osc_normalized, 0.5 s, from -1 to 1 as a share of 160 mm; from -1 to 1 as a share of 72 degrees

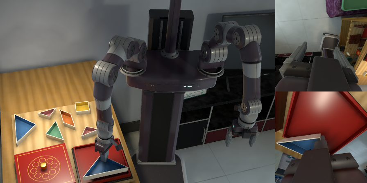R 355 -320 71, 8 -3 -100, -87 49 -8, 3. L 418 276 260, 0 0 -100, 0 -100 0, 94. Base. Camera 1481 -241 1485, -75 4 -66, 2 100 4

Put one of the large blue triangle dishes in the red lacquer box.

[0.015, -0.001, -0.161, 0.000, 0.000, 0.000, 1.00, 0.000, 0.000, 0.000, 0.000, 0.000, 0.000, -1.00, 0.000, 0.000, 0.000]
